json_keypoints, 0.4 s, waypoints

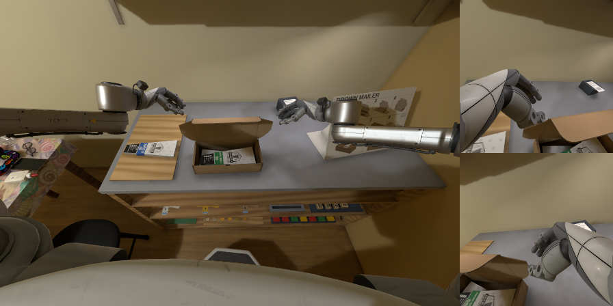R 688 -168 1025, -3 74 -67, 100 3 -2, 27, tips 15 29 134, 24 72 135, 6 73 135, -12 74 131. L 645 251 1081, 15 -68 -72, -98 -21 0, 26, tips 15 -29 134, 24 -71 136, 7 -72 135, -12 -74 131. Base. Head 5 53. Camera 130 7 1491, 60 5 -80, 9 -100 0
{"right": {"points": [692.4, -257.0, 1104.9, 664.6, -168.7, 1025.0, 712.0, -167.3, 1024.2], "thumb": [15.0, 28.9, 133.8], "index": [24.4, 72.3, 135.2], "middle": [6.4, 72.7, 135.4], "ring": [-11.7, 73.7, 131.5]}, "left": {"points": [627.5, 332.9, 1167.6, 622.4, 246.6, 1081.3, 667.8, 256.4, 1081.3], "thumb": [15.1, -29.1, 133.8], "index": [24.4, -71.1, 135.5], "middle": [6.7, -72.4, 135.2], "ring": [-11.6, -73.7, 131.4]}, "base": [0.0, 0.0, 0.000], "head": [0.089, 0.921]}

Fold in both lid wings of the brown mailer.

{"right": {"points": [692.3, -256.9, 1104.8, 664.5, -168.6, 1024.9, 712.0, -167.1, 1024.1], "thumb": [14.8, 29.3, 133.8], "index": [24.4, 72.5, 135.3], "middle": [6.5, 73.0, 135.4]}, "left": {"points": [606.3, 384.7, 1126.6, 606.1, 293.4, 1045.2, 652.0, 306.1, 1044.8], "thumb": [15.1, -28.3, 133.7], "index": [24.4, -71.9, 135.5], "middle": [6.7, -71.8, 135.2], "ring": [-11.7, -73.8, 131.4]}, "base": [-0.1, -0.1, 0.000], "head": [0.091, 0.920]}
